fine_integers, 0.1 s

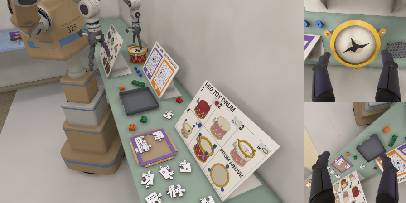R 338 -286 338, 0 0 -100, 21 98 0, 126, tips 0 -74 146, 0 74 147. L 350 395 139, 0 0 -100, -57 82 0, 126, tips 0 75 146, 0 -74 147. Base. Camera 729 -1078 765, -14 77 -63, 99 16 -2
33805,-28605,33796,3267,31236,-41,12610,0,-7441,14611,0,7366,14673,34962,39496,13918,9464,-29954,-16,12610,0,7495,14617,0,-7376,14650,0,0,0

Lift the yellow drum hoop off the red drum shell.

33791,-28588,33803,2518,31310,-43,12610,0,-7436,14613,0,7360,14675,34963,39499,13920,9473,-29955,-8,12610,0,7485,14622,0,-7395,14668,4,1,-1
